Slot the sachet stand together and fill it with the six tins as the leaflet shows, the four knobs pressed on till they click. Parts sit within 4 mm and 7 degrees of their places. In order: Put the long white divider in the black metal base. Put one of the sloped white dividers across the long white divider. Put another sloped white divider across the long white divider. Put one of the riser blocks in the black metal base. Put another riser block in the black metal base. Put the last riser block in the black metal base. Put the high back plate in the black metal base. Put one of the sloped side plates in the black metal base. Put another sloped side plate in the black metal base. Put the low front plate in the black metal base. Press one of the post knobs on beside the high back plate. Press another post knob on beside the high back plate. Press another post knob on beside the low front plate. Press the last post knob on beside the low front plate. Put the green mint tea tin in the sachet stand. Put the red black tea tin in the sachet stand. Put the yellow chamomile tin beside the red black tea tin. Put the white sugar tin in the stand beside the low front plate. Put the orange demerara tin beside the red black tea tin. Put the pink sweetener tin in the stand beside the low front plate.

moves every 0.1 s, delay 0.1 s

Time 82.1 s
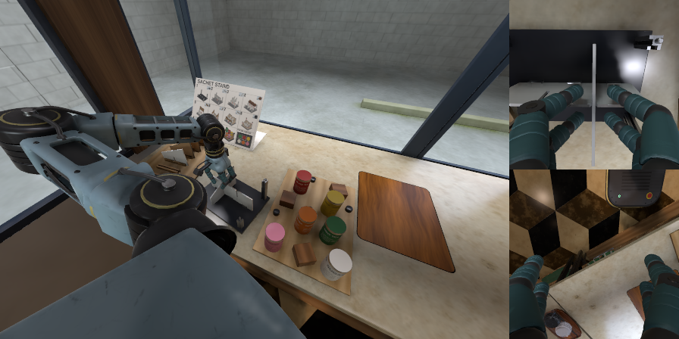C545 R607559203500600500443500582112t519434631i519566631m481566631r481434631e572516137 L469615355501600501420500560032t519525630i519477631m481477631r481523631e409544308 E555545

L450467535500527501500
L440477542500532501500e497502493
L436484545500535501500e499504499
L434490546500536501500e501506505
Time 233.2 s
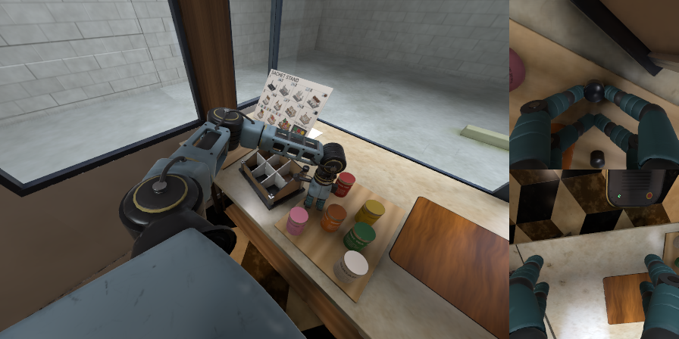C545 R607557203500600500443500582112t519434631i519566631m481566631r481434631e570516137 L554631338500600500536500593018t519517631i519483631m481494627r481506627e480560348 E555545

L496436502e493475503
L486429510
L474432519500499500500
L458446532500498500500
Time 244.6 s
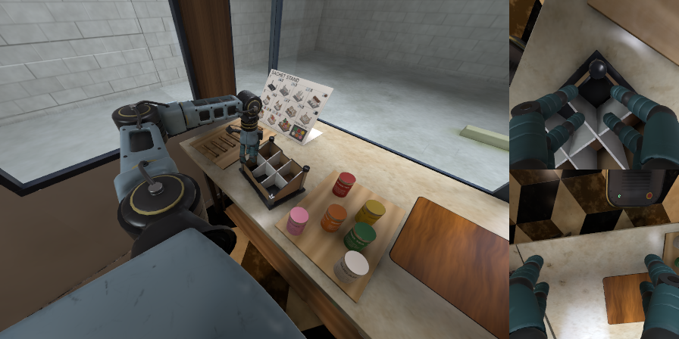C545 R607557203500600500443500582112t519434631i519566631m481566631r481434631e571515137 L501611380501600500526499597036t519526631i519474631m481478630r481522630e437554340 E555545

Re500500500 L564467459500503500500e540493519
L566469457
L567474456500503500500m500499500r500501500
L568480455499503500500
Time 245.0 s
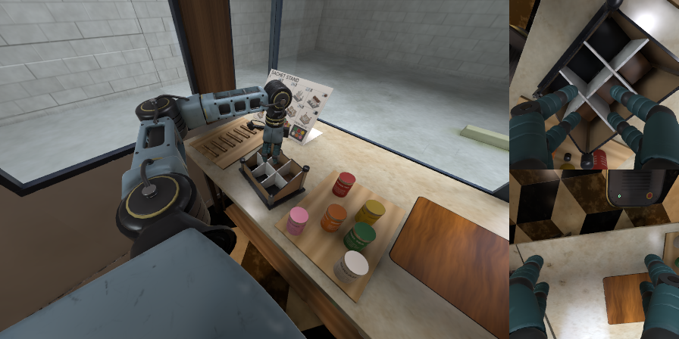C545 R607557203500600500443500582112t519434631i519566631m481566631r481434631e571515137 L522600367500600501528499596035t519525631i519474631m481475631r481525631e451552346 E555545

L570488455499503500500
L571495455
L571503454500503499500e569493500
L570510454500503499500e567498495
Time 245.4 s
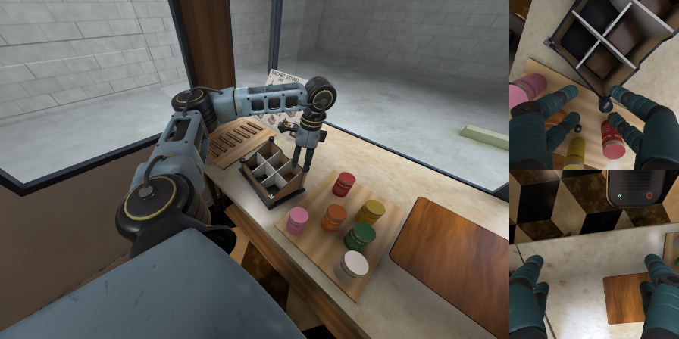C545 R607557203500600500443500582112t519434631i519566631m481566631r481434631e570515137 L546597352499600500531500595035t519525631i519474631m481475631r481525631e473549349 E555545

L569516455500503499500e568501489
L568520456500503499500e567506483
L565522458e566507477
L559522462500502498500e560507474
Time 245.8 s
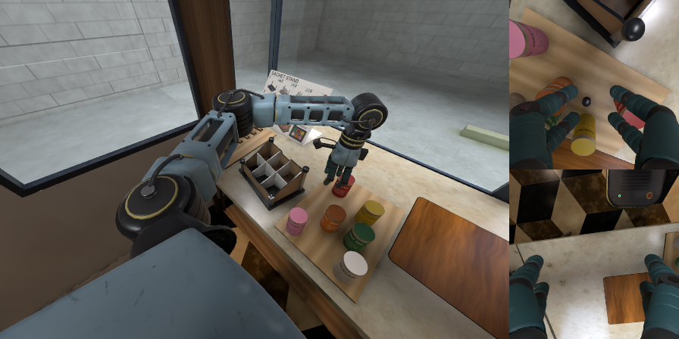C545 R607558203500600500443500582112t519434631i519566631m481566631r481434631e570516137 L569603337499600500535501594035t519525631i519474631m481475631r481525631e496551344 E555545

L544523472500502498500e544509478
L527523483
L512517492
hold
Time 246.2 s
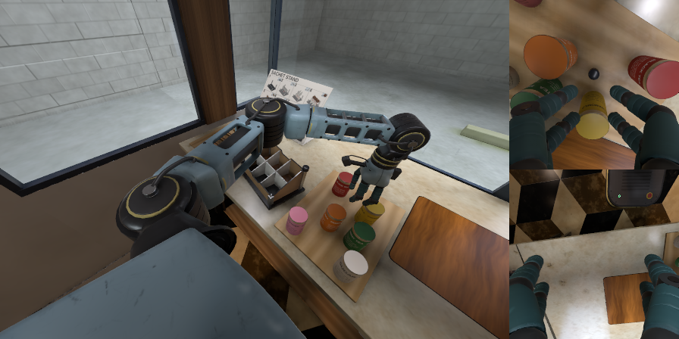C545 R607557203500600500443500582112t519434631i519566631m481566631r481434631e570515137 L583609328499600500536501593035t519525631i519474631m481475631r481525631e508553338 E555545

L500504500
hold
hold
hold
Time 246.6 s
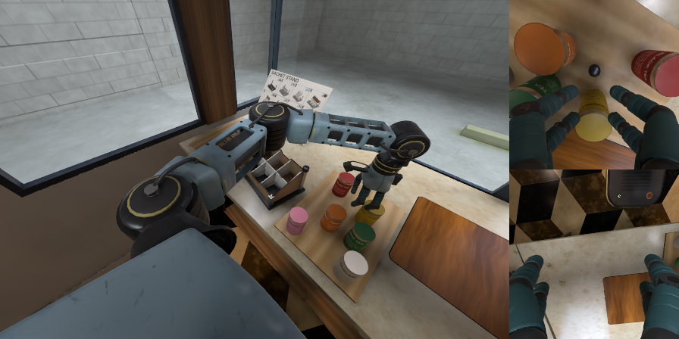C545 R607557203500600500443500582112t519434631i519566631m481566631r481434631e570515137 L584611328500600500537500593035t519525631i519474631m481475631r481525631e508553338 E555545

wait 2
L498499501
hold
L498500501
hold
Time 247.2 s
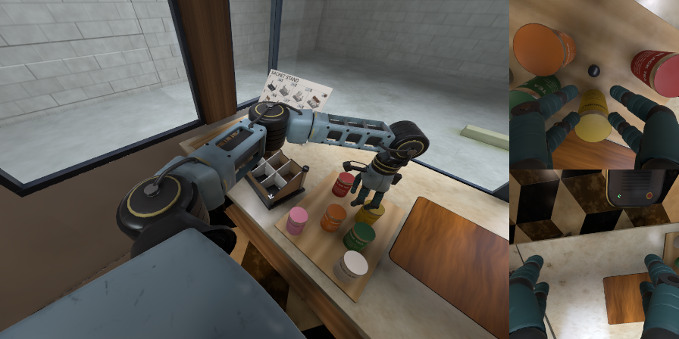C545 R607557203500600500443500582112t519434631i519566631m481566631r481434631e570515137 L584611328500600500537500593035t519525631i519474631m481475631r481525631e508553338 E555545

hold
hold
L498513500
L498528500
L498544500
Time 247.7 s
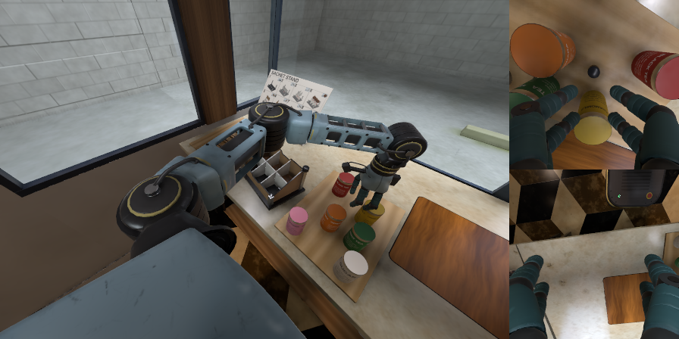C545 R607557203500600500443500582112t519434631i519566631m481566631r481434631e570515137 L584615328500600500537500593035t519525631i519474631m481475631r481525631e508555338 E555545

L498550500
L498549500
L498540499
L498526499
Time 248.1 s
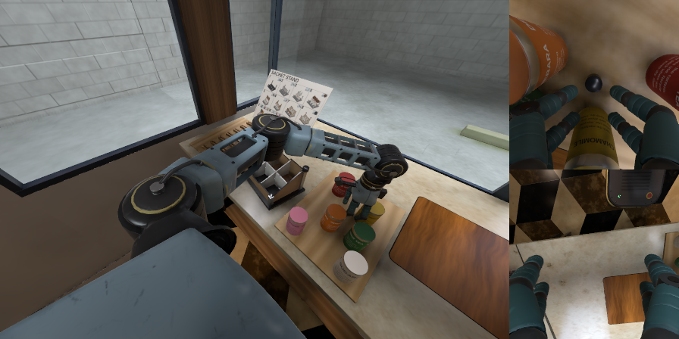C545 R607557203500600500443500582112t519434631i519566631m481566631r481434631e570515137 L583631328499600500537500593035t519525631i519474631m481475631r481525631e508562337 E555545

hold
hold
hold
L499500500
hold
